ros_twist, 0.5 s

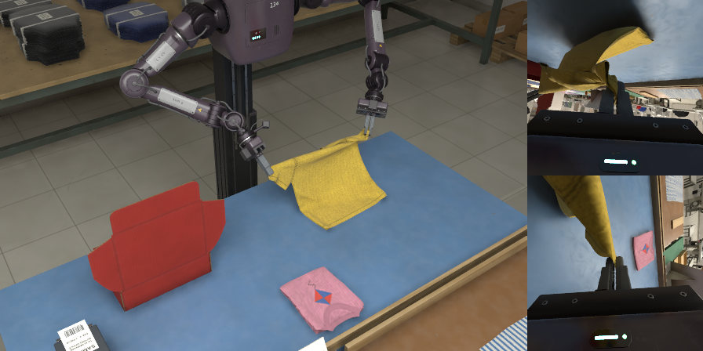R 421 -177 197, 74 18 -65, 67 -11 73, 2. L 418 269 197, 50 -59 -63, 72 69 -8, 3. Base. Camera 1726 -1052 1350, -67 44 -60, 55 83 -1

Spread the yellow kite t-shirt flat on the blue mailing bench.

right_twist: {linear: {x: -0.107, y: -0.002, z: -0.039}, angular: {x: -0.04, y: 0.01, z: 0.00}}
right_gripper: {position: 0.002}
left_twist: {linear: {x: -0.104, y: -0.002, z: -0.039}, angular: {x: 0.08, y: -0.02, z: -0.13}}
left_gripper: {position: 0.006}
cmd_vel: {linear: {x: 0.000, y: 0.000}, angular: {z: 0.000}}
